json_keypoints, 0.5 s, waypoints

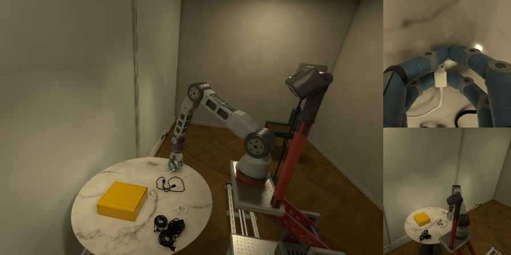R 682 -271 14, 0 0 -100, -96 28 0, 0, tips 18 -5 145, 18 8 146, -18 5 146, -18 -22 146. Base. Camera 499 826 835, 8 -92 -39, -99 -13 9
{"arm": {"points": [681.3, -271.2, 134.1, 691.3, -273.6, 14.1, 672.1, -268.1, 14.1], "thumb": [18.4, -4.9, 145.4], "index": [18.4, 8.2, 145.7], "middle": [-18.4, 5.1, 145.9], "ring": [-18.4, -22.0, 145.8]}, "base": [0.0, 0.0, 0.000]}

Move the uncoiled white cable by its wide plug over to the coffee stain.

{"arm": {"points": [681.8, -270.8, 123.6, 715.1, -280.4, 3.6, 648.6, -261.4, 3.6], "thumb": [18.4, -32.8, 146.7], "index": [18.4, 33.2, 147.6], "middle": [-18.4, 30.6, 146.5], "ring": [-18.4, -26.7, 147.2]}, "base": [0.0, 0.6, 0.000]}
